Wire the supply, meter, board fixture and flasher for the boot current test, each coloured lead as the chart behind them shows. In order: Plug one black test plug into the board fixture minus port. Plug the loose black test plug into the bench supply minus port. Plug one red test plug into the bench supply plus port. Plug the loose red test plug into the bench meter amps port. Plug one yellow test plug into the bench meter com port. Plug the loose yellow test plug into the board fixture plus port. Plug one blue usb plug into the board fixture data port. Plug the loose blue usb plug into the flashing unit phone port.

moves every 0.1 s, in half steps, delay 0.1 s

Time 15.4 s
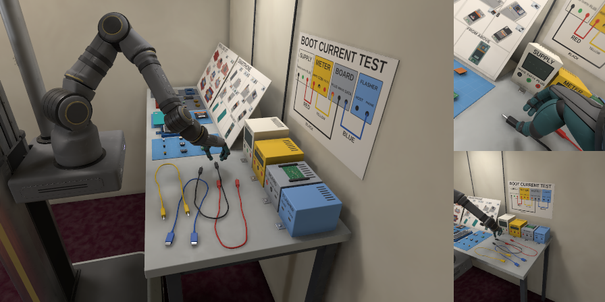C529 R493624459502596526599494515022t513522605i518556605m503557605e422528475

R500530506
R500516503
hold
hold
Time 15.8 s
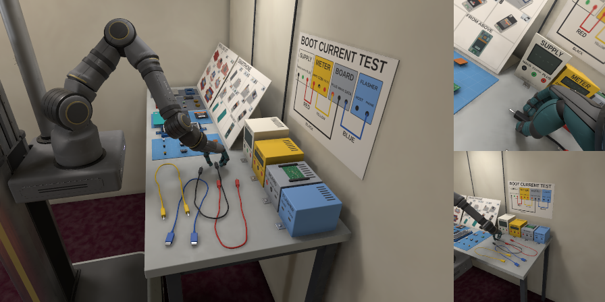C529 R493629461503597525599493513022t513522605i518556605m503557605e423531477

hold
Rt500504500i500497500m500497500
R501500499t500506500i500494500m500495500
Rt500506500m500495500
Rt500506500i500494500m500495500
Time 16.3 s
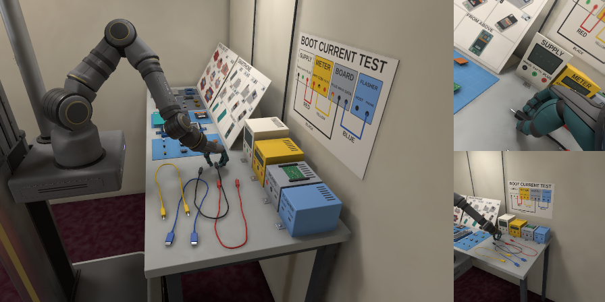C529 R493629461503597525599493513014t513526605i518552606m503553605e423531477

Rt500505500i500494500m500495500
Rt500501500i500499500
Rt501510496i499494497m500497498
Rt502519493i499489495m500495497
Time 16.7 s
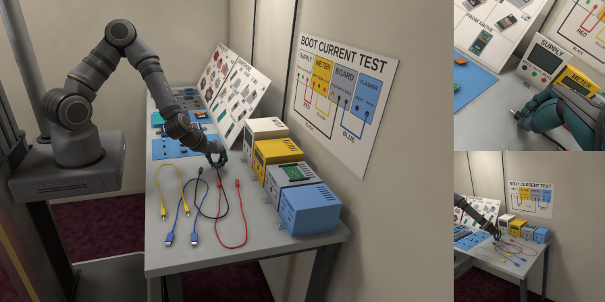C529 R493629461503597525599493513009t513528605i518549606m503550606e423531477

Rt502525489i499485493m500493496
Rt502523490
Rm501492496
Ri500488495m501490495
